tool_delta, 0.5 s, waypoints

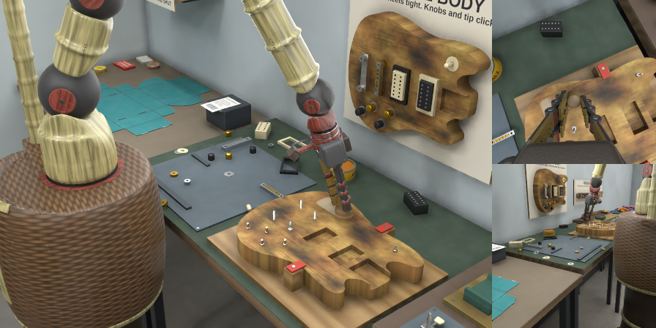R 211 771 1247, 27 96 7, 24 0 -97, 26. Base. Camera 1695, -1 47 88, 100 2 0

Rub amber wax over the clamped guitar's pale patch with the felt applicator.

R468438495500499499474 B500500500
